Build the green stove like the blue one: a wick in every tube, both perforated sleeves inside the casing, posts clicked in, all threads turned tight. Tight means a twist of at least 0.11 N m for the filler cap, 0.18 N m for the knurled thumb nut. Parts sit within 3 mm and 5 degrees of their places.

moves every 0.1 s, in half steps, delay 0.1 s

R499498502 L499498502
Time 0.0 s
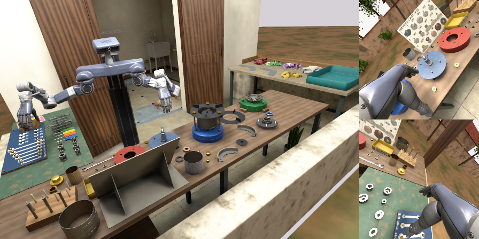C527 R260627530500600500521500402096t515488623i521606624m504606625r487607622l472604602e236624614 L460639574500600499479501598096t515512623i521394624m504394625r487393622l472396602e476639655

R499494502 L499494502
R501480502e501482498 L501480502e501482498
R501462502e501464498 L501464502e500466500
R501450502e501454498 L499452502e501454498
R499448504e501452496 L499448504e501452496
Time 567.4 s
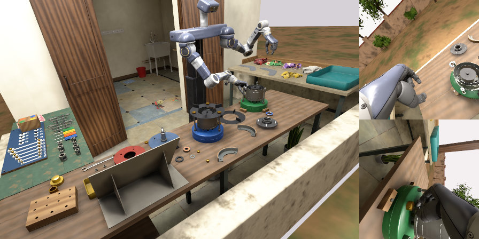C527 R632667672535572440586500551000t515537624i516556625m506544574r490540566l478539559e545617623 L680585682500600500452500588016t515475624i515432626m506456575r490460566l478461560e654589757

R492504490500404500500e488414383
R493512488502438501500
R496516491502482501500
R505510503502536501500
R511508507499580502500e495590602
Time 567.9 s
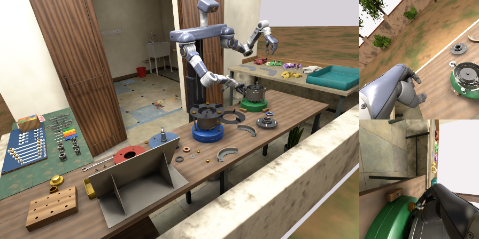C527 R631668672561571466549499587000t514536624i516557625m506544574r490540566l478539559e541611611 L680585682500600500452500588016t515475624i515432626m506456575r490460566l478461560e654589757

R509506505499598502500t502501500e522574626
R506506500499596502500i500501501e549538621
R507506498500592500500t504502500i500501501
R507506496500592500500t504502500
R507506496500592500500t505503500i500502500
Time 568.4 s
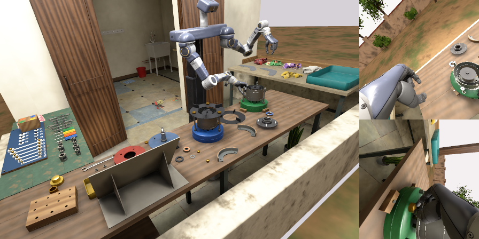C527 R633669673516572433597500522000t513535624i516556625m506544574r490540566l478539559e554619642 L680585683500600500452500588016t515475624i515432626m506456575r490460566l478461560e654589757

R503506497500580500500
R497506497500548500500
R494506498t506503500i500502501
Rt506503500
Rt507503500
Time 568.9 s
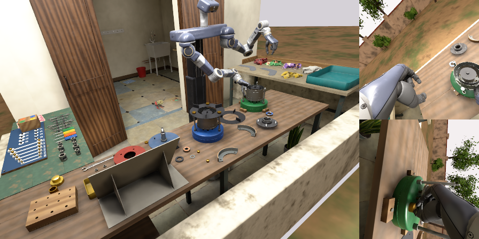C527 R633669672485572432598500478000t513536625i516557625m506544574r490540566l478539559e562614656 L680585683500600500452500588016t515475624i515432626m506456575r490460566l478461560e654589757

R494504498
R494496498
R494490498500492500500t507502499e499500481
R492490498500460500500
R488492499500430500500i500499500
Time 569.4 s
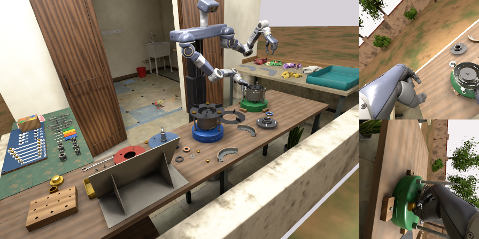C527 R633667672489572431599500485000t518537625i516558626m506544574r490540566l478539559e560616650 L680585683500600500452500588016t515475624i515432626m506456575r490460566l478461560e654589757

R484496498500416500500t501501499
R484496498500416500500t498499500
R488496497500416500500t496498501
R491500495502412499500t496498501e431486401
R491502494502406499500t497499500e468442380
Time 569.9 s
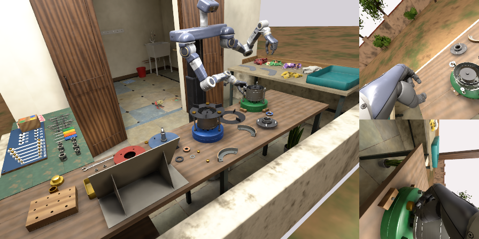C527 R632667672541572444581500559000t517537624i516557626m506544574r490540566l478539559e538621623 L679585682500600500452500588016t515475624i515432626m506456575r490460566l478461560e654589757

R490508489500418500500e498422392
R493516486499456502500e506452446
R502516494501502502500e501504504
R507510506500550500500i500499499e495556567
R509506506500584500500e503578615
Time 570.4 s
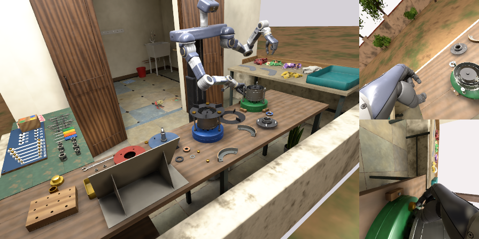C527 R631669672559572464553500585000t514535624i516557626m506544574r490540566l478539559e536617616 L680585682500600500452500588016t515475624i515432626m506456575r490460566l478461560e654589757

R508508502499594502500t502502500e533554618
R506508500499592502500i500501500e568514601
R507508498500590500500t503503500e594480589
R507508498500590500500t504503500e611452588
R507506496500590500500e603444602
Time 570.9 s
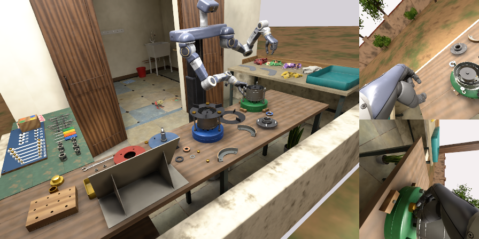C527 R633669673514572432598500520000t512535625i516557625m506544574r490540566l478539559e555618642 L680585683500600500452500588016t515475624i515432626m506456575r490460566l478461560e654589757

R505502495500578500500t505503500i500500501
R497494497500544500500t506503499
R492488498500502500500t506504499
R490488497501458498500
R486494498501428498500e427546408
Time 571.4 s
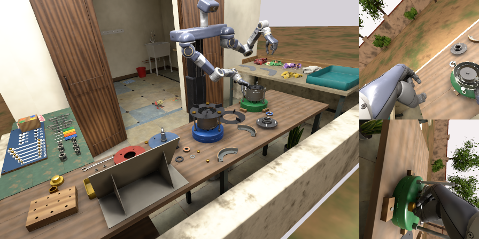C527 R633668672490572431599500486000t518538624i516558626m506544574r490540566l478539559e561615648 L680585683500600500452500588016t515475624i515432626m506456575r490460566l478461560e654589757

R484496498500416500500t498499500e401550407
R486494498500414500500t497498500e400534409
R490494497501412498500t497498500e416508403
R493500496501408498500e440474391
R492504492500404500500e479430376
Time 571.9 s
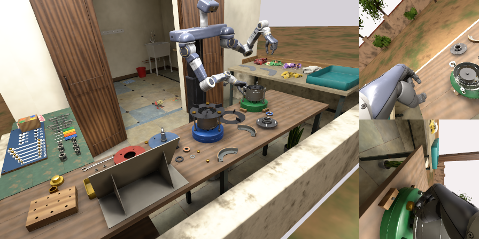C527 R632667673543572445579500561000t516537624i516557626m506544574r490540566l478539559e538620622 L679585683500600500452500588016t515475624i515432626m506456575r490460566l478461560e654589757

R491510487499426502500e502424401
R493516488501466502500
R501514498502514501500e497514518
R507508506500560500500e493566581
R511506507499588502500i500500499e509578620
